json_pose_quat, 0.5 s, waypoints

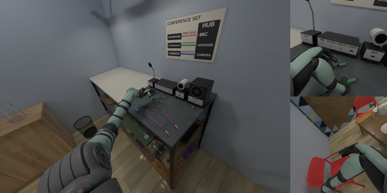R 149 -400 454, 91 -30 -29, -39 -83 -39, 81, tips 13 -10 103, 18 89 104, 3 90 105. L 590 527 65, 47 -64 -61, -81 -58 0, 29, tips 13 -10 92, 13 -67 92, 5 -36 62. Base. Head 49 27. Camera 158 71 503, 48 67 -56, 74 -65 -15
{"right": {"position": [0.149, -0.400, 0.454], "rotation": [0.032, -0.748, 0.288, -0.596], "gripper": 0.081, "thumb": [0.013, -0.010, 0.103], "index": [0.018, 0.089, 0.104], "middle": [0.003, 0.090, 0.105]}, "left": {"position": [0.590, 0.527, 0.065], "rotation": [0.201, 0.797, -0.409, 0.396], "gripper": 0.029, "thumb": [0.013, -0.010, 0.092], "index": [0.013, -0.067, 0.092], "middle": [0.005, -0.036, 0.062]}, "base": [0.000, 0.000, 0.000], "head": [0.857, 0.469]}

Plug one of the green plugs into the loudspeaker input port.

{"right": {"rotation": [0.032, -0.748, 0.289, -0.596]}, "left": {"position": [0.600, 0.514, 0.031], "rotation": [0.200, 0.797, -0.409, 0.396], "gripper": 0.017, "thumb": [0.014, -0.017, 0.091], "index": [0.014, -0.059, 0.091]}, "head": [0.855, 0.468]}
